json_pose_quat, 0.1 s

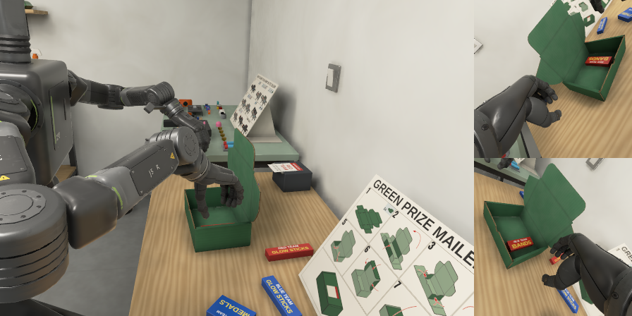R 426 -188 943, 11 8 -99, 81 57 14, 50, tips 15 14 124, 21 79 125, 4 79 125, -12 80 122, -27 81 109. L 428 192 942, 13 -8 -99, -81 57 -15, 22, tips 15 -29 124, 21 -65 125, 4 -65 125, -12 -65 121, -28 -67 109. Base. Camera 286 -868 1325, 25 90 -35, 97 -25 4
{"right": {"position": [0.426, -0.188, 0.943], "rotation": [0.031, 0.462, 0.884, 0.063], "gripper": 0.050, "thumb": [0.015, 0.014, 0.124], "index": [0.021, 0.079, 0.125], "middle": [0.004, 0.079, 0.125], "ring": [-0.012, 0.080, 0.122], "little": [-0.027, 0.081, 0.109]}, "left": {"position": [0.428, 0.192, 0.942], "rotation": [0.036, -0.459, 0.885, -0.066], "gripper": 0.022, "thumb": [0.015, -0.029, 0.124], "index": [0.021, -0.065, 0.125], "middle": [0.004, -0.065, 0.125], "ring": [-0.012, -0.065, 0.121], "little": [-0.028, -0.067, 0.109]}, "base": [0.000, 0.000, 0.000]}

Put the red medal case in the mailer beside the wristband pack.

{"right": {"position": [0.429, -0.193, 0.941], "rotation": [0.029, 0.462, 0.884, 0.064], "index": [0.021, 0.080, 0.125], "ring": [-0.012, 0.079, 0.122]}, "left": {"position": [0.430, 0.187, 0.942], "rotation": [0.036, -0.459, 0.885, -0.063], "thumb": [0.015, -0.028, 0.124], "middle": [0.005, -0.065, 0.125], "little": [-0.028, -0.068, 0.109]}, "base": [0.023, -0.041, 0.041]}
